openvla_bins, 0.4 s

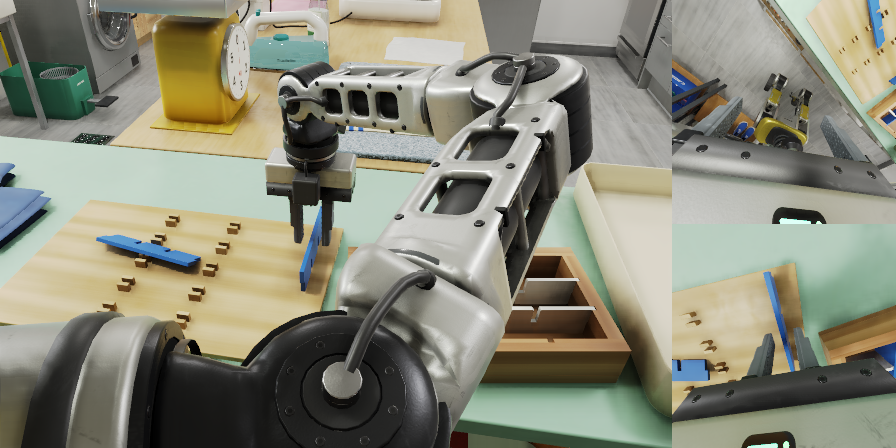R -33 14 760, -1 81 58, 99 10 -12, 28. L -413 -61 335, -1 81 58, 91 -23 33, 110. Camera 505, 1 -81 -58

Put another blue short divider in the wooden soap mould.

128 136 134 128 128 128 65 128 128 128 128 128 128 255
